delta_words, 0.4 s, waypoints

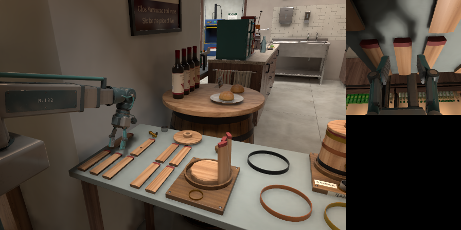R -262 500 941, -19 91 -38, 90 0 -45, 48. Base. Camera 557, -1 36 93, 100 2 0

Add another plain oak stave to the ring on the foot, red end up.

R left 1 down 35 B500500500
